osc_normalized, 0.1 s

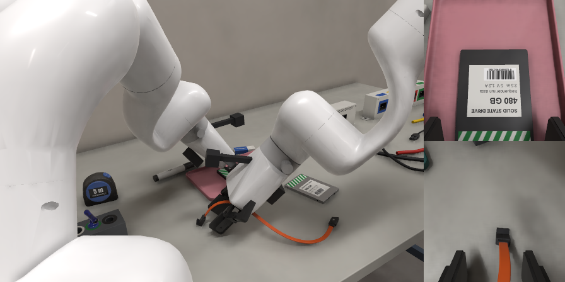R 393 21 32, 27 63 -73, 92 -39 0, 50. L 548 -78 30, 4 -57 -82, -100 -7 0, 86. Camera -77 242 427, 83 -37 -42, -43 -90 -5

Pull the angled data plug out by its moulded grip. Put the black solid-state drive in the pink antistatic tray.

[0.003, -0.005, 0.056, 0.000, 0.000, 0.000, -0.13, 0.002, 0.009, 0.062, 0.000, 0.000, 0.000, -0.93]
